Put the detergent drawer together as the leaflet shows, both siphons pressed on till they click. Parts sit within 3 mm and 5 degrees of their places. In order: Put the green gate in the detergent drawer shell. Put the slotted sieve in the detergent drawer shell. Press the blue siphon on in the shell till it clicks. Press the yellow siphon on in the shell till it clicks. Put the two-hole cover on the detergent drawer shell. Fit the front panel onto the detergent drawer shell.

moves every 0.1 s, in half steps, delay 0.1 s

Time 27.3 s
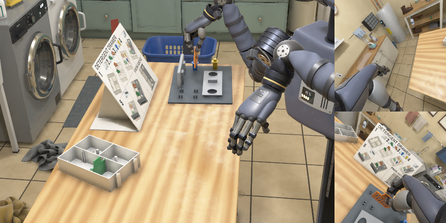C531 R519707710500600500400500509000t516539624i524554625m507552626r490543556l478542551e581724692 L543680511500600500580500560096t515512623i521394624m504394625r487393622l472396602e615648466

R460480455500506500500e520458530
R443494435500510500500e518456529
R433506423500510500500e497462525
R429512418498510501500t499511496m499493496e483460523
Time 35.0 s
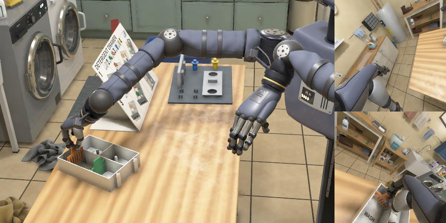C531 R414739593494600502410494544000t515539624i523554625m507551625r490543556l478542551e496668635 L543680511500600500580500560096t515512623i521394624m504394625r487393622l472396602e615648466

R501512502
R501512502
R500510500
R502510499
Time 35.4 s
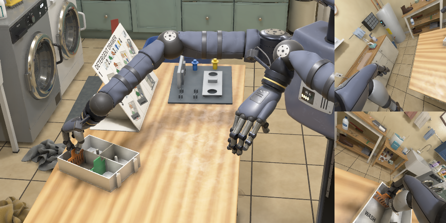C531 R414742594494600502410494544000t515539624i523554625m507551625r490543556l478542551e495670635 L543680511500600500580500560096t515512623i521394624m504394625r487393622l472396602e615648466

R502510499
R500508500
R500504500
hold
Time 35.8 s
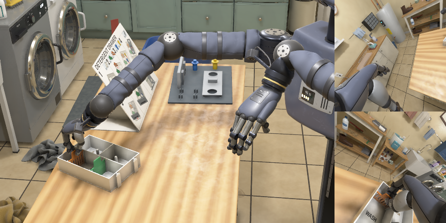C531 R414743594494600502410494544000t515539624i523554625m507551625r490543556l478542551e495671635 L543680511500600500580500560096t515512623i521394624m504394625r487393622l472396602e615648466

hold
R500498500t499510497m499495497
R500494500t500504499i500498499m499498499
R500494500t500499500i500501500m500501500
R500492500t500498500i500502500m500502500
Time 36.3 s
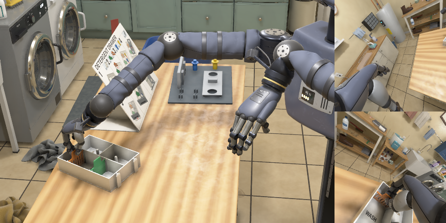C531 R414743593494600502410494544000t515539624i524554625m507552625r490543556l478542551e495670635 L543680511500600500580500560096t515512623i521394624m504394625r487393622l472396602e615648466

R503478500t500497500i500503500m501503500
R508462504t500496500i500504500m500504500e503476518
R529456521t500491500i500509500m500512500r500499502l500499501e506466544
R550460539500504500500t500489500i500512500m500515500r500498506l501498505e514464570
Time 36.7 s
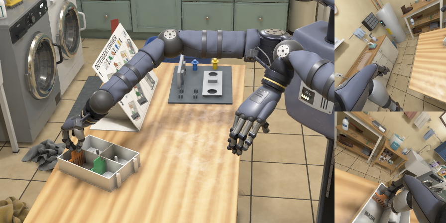C531 R415738594494600502410494544005t515535624i524557625m507555625r490543556l478542551e496668636 L543680511500600500580500560096t515512623i521394624m504394625r487393622l472396602e615647466

R570472555500506500500i500510500m499512500r500499504l500499504e519476587
R579480560500506497500r500497505l500499503e525484592
R584488564500508497500r500498504l500500502e531494592
R585488561502508499500e534500587
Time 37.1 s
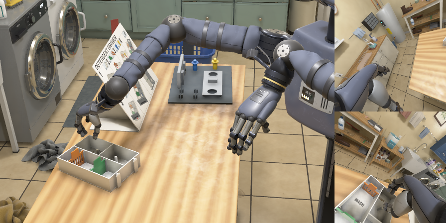C531 R428732604494600502412494546029t515525624i524568625m506569625r490541561l478540555e500662654 L543680511500600500580500560096t515512623i521394624m504394625r487393622l472396602e615648466

R585488561502508499500r500500502l501500502e540508588
R583488562499506498500r500500502e543512583
R583488562499506498500l500500502
R583488562502508499500r500501501l500500502
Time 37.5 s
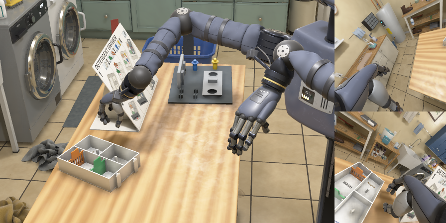C531 R446729616494600502414494551030t515524624i524569625m506569626r490539564l479540557e508664672 L543680511500600500580500560096t515512623i521394624m504394625r487393622l472396602e615648466

R581490559502508499500r500501501
R571490554502506499500
R553492540500504497500
R536494528
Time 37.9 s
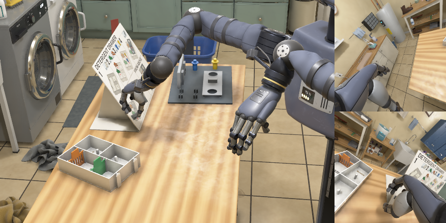C531 R463727629494600503417493555030t515524624i524569625m506569626r490540566l478540559e520670687 L543680511500600500580500560096t515512623i521394624m504394625r487393622l472396602e615648466

R522498516502502499500
R513500510
R506500505
R505500504
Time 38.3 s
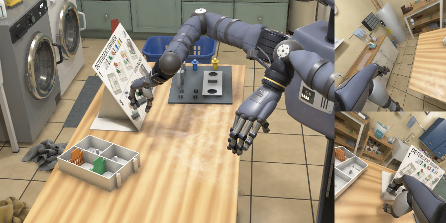C531 R469726633495600503418494556030t515524624i524569625m506569626r490540566l478540559e524673691 L543680511500600500580500560096t515512623i521394624m504394625r487393622l472396602e615648466

hold
hold
hold
B500500495
B500500482
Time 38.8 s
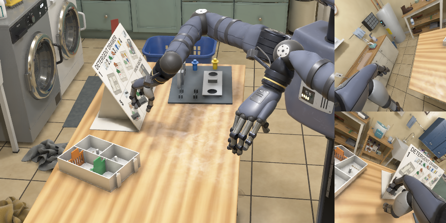C531 R469726633495600503418494556030t515524624i524569625m506569626r490540566l478540559e525673692 L543680511500600500580500560096t515512623i521394624m504394625r487393622l472396602e615648466

B500500464
R501500504 L498500504 B500500449
R500500507 B500500439
R499500506498502501500 B500500435
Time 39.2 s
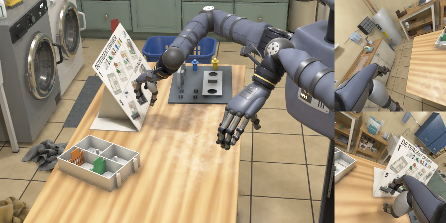C531 R474726647495600504423494564030t515524624i524569625m506569626r490540566l478540559e534673701 L536680519500600500585500553096t515512623i521394624m504394625r487393622l472396602e603648468

B500500439
R502498499500500500500 B500500448
R502498496 B500500463
B500500481
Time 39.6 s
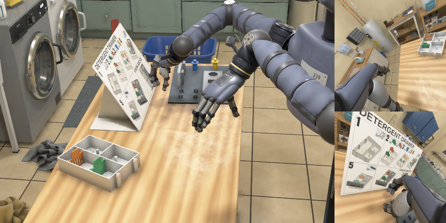C531 R485726674496600504436494577030t515524624i524569625m506569626r490540566l478540559e555673715 L523680537500600500593500537096t515512623i521394624m504394625r487393622l472396602e581648474

R499500496
R498500494 L501500494
hold
hold
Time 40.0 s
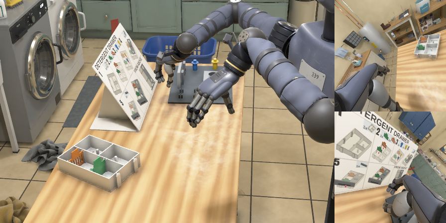C531 R488726678496600504439494579030t515524624i524569625m506569626r490540566l478540559e559673718 L522680540500600500594500534096t515512623i521394624m504394625r487393622l472396602e577648475

hold
R507500520500502500500
R515500542500506500500
R524502565499508498500
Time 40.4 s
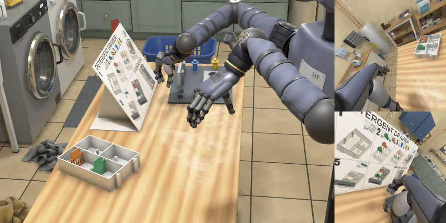C531 R488726680496600505439494579030t515524624i524569625m506569626r490540566l478540559e560674718 L522680540500600500594500534096t515512623i521394624m504394625r487393622l472396602e577648475

R531504582497512500500
R534504597497514500500
R536502603499514498500e588544513
R538502602500514500500
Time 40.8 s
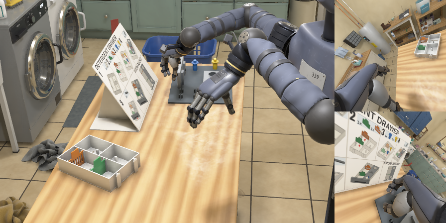C531 R495726696497600503446496584030t515524624i524569625m506569626r490540566l478540559e575680722 L522680540500600500594500534096t515512623i521394624m504394625r487393622l472396602e577648475

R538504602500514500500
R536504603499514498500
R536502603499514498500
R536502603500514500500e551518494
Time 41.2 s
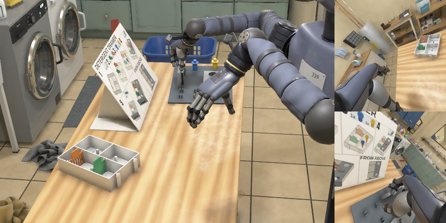C531 R503727718498600502455497589030t515524624i524569625m506569626r490540566l478540559e591687722 L522680539500600500594500534096t515512623i521394624m504394625r487393622l472396602e577648475

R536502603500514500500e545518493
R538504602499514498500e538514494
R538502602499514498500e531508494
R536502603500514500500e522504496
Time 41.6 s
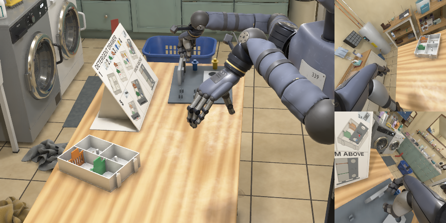C531 R511728740499600501464499593030t515524624i524569625m506569626r490540566l478540559e601691721 L522680540500600500594500534096t515512623i521394624m504394625r487393622l472396602e577648475

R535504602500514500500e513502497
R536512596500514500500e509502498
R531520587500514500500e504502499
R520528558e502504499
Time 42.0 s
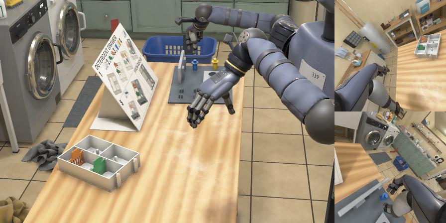C531 R519729762500600500474500596030t515524624i524569625m506569626r490540566l478540559e605691720 L522680540500600500594500534096t515512623i521394624m504394625r487393622l472396602e577648475

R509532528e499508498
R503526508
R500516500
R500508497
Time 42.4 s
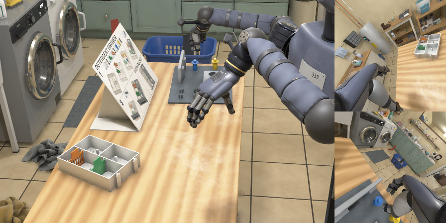C531 R522735770500600500477500597030t515524624i524569625m506570626r490540566l478540559e605692720 L522680540500600500594500534096t515512623i521394624m504394625r487393622l472396602e577648475

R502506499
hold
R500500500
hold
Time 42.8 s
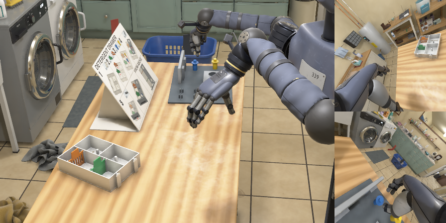C531 R522737770499600500477500597030t515524624i524569625m506569626r490540566l478540559e605693720 L522680540500600500594500534096t515512623i521394624m504394625r487393622l472396602e577648475

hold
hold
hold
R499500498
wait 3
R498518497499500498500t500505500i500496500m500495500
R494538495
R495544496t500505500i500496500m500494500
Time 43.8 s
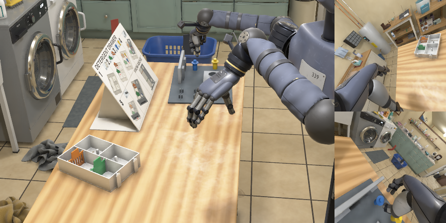C531 R522738770500600500477500597028t515525624i524568625m506569626r490540566l478540559e605693720 L522680540500600500594500534096t515512623i521394624m504394625r487393622l472396602e577648475

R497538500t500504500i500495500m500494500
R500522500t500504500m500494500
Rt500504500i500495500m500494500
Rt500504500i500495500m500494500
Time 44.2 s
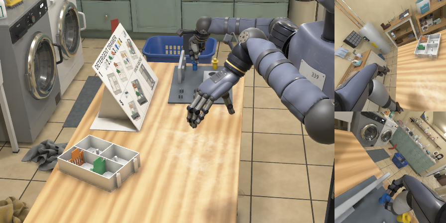C531 R521746769500600500477500597015t515531624i524562625m506561626r490540566l478540559e604694720 L522680540500600500594500534096t515512623i521394624m504394625r487393622l472396602e577648475

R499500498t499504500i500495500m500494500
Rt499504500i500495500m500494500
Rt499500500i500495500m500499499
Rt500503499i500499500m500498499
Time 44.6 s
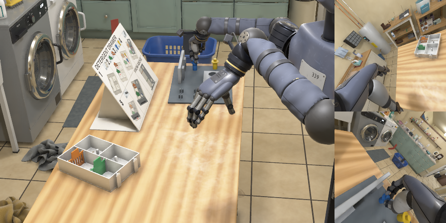C531 R521746769500600500477500597008t515533625i524557626m506555626r490540566l478540559e604694720 L522680539500600500594500534096t515512623i521394624m504394625r487393622l472396602e577648475

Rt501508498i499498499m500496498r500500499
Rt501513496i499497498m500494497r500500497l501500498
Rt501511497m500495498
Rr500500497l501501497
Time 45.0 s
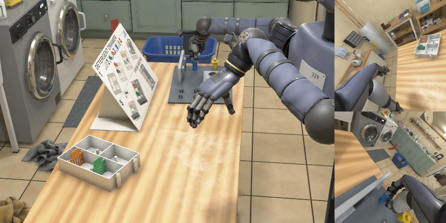C531 R521746769500600500477500597006t515534625i524556626m507555626r490540565l478540559e604694720 L522680539500600500594500534096t515512623i521394624m504394625r487393622l472396602e577648475

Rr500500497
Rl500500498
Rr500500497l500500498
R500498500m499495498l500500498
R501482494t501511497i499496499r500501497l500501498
